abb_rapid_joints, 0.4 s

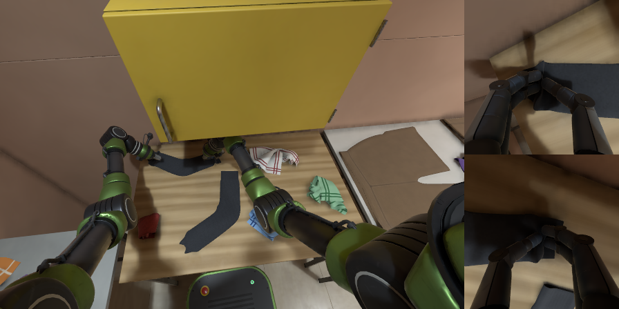R joints -15 28 65 35 -81 77, 672 -5 797, 34 1 -94, 32 -94 11, 0, tips 0 -8 142, 12 8 144, -12 10 143. L joints 14 36 52 38 -98 37, 713 277 798, 41 -11 -90, -52 -85 -14, 0, tips 0 8 142, 12 -9 144, -12 -9 144. Torso joints 600. Base. Head -9 54. Camera 106 -10 1595, 57 -9 -82, -15 -99 0
T_ROB_R: MoveAbsJ [-15.4,28.5,65.5,35.5,-80.9,76.8], vmax, fine, tool0;
T_ROB_R: g_MoveTo 0.0;
T_ROB_R: Set_thumb [0.0,-7.8,141.5];
T_ROB_R: Set_index [11.5,8.4,143.9];
T_ROB_R: Set_middle [-11.5,9.5,143.2];
T_ROB_L: MoveAbsJ [13.6,36.1,51.8,37.5,-97.7,36.5], vmax, fine, tool0;
T_ROB_L: g_MoveTo 0.2;
T_ROB_L: Set_thumb [0.0,8.2,141.7];
T_ROB_L: Set_index [11.5,-8.7,144.3];
T_ROB_L: Set_middle [-11.5,-9.5,143.8];
Set_torso [599.7];
Set_base [0.0,0.0,0.0];
Set_head [-8.7,54.5];

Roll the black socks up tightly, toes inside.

T_ROB_R: MoveAbsJ [-15.7,28.6,64.7,35.6,-80.3,76.8], vmax, fine, tool0;
T_ROB_R: g_MoveTo 0.2;
T_ROB_R: Set_thumb [0.0,-5.8,141.5];
T_ROB_R: Set_index [11.5,5.9,143.8];
T_ROB_R: Set_middle [-11.5,6.7,143.8];
T_ROB_L: MoveAbsJ [13.4,36.0,51.3,37.6,-97.3,36.5], vmax, fine, tool0;
T_ROB_L: Set_thumb [0.0,4.9,141.7];
T_ROB_L: Set_index [11.5,-4.5,143.4];
T_ROB_L: Set_middle [-11.5,-4.4,143.8];
Set_base [0.1,0.0,0.0];
Set_head [-8.7,54.4];
